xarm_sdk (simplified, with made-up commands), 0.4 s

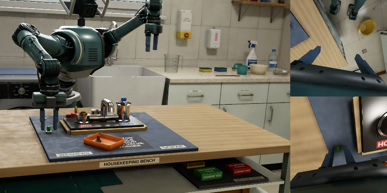R 274 -718 37, 0 0 -100, 77 63 0, 32. L 417 -9 277, 0 0 -100, 0 100 0, 110. Base. Camera 1015 -1974 458, -29 93 -20, 95 31 6
right.set_servo_cartesian([273.7, -718.1, 36.5, 179.9, 0.1, 129.3])
right.set_gripper_position(244)
left.set_servo_cartesian([416.8, -8.6, 277.1, -180.0, 0.0, -179.9])
left.set_gripper_position(850)
base.move(0.0, 0.0, 0.0)

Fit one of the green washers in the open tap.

right.set_servo_cartesian([273.7, -718.1, 36.9, 179.9, 0.1, 129.3])
right.set_gripper_position(12)
base.move(-0.1, 0.2, 0.0)
